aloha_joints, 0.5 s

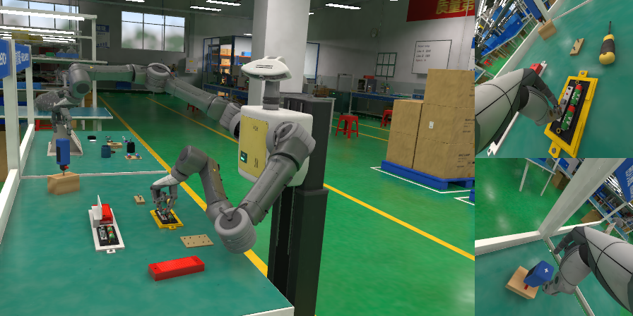R joints 107 63 -110 55 -94 75 -108, 768 -471 261, 0 0 -100, 51 -86 0, 45, tips 12 9 134, 16 93 135, 7 47 80, -11 43 71. L joints 45 33 -60 139 32 -90 51, 462 -10 47, 0 0 -100, -72 69 0, 3, tips 16 -37 134, 18 -63 135, 7 -48 68, -11 -47 60. Torso joints 635. Base. Camera 882 1393 568, -44 -87 -21, -90 43 6
[0.789, 0.573, -1.053, 2.420, 0.556, -1.575, 0.885, 0.02, 0.016, -0.037, 0.134, 0.018, -0.063, 0.135, 0.007, -0.048, 0.068, -0.011, -0.047, 0.060, 1.871, 1.102, -1.920, 0.961, -1.637, 1.301, -1.893, 0.43, 0.012, 0.009, 0.134, 0.016, 0.093, 0.135, 0.007, 0.047, 0.080, -0.011, 0.043, 0.071, 0.635, 0.000, 0.000, 0.000]

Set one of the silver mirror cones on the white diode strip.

[0.764, 0.576, -1.071, 2.403, 0.525, -1.547, 0.870, 0.00, 0.017, -0.047, 0.131, 0.019, -0.053, 0.132, 0.007, -0.048, 0.068, -0.011, -0.046, 0.060, 1.871, 1.102, -1.920, 0.961, -1.637, 1.301, -1.893, 0.43, 0.012, 0.010, 0.134, 0.016, 0.093, 0.135, 0.007, 0.047, 0.079, -0.011, 0.043, 0.071, 0.635, 0.000, 0.000, 0.000]
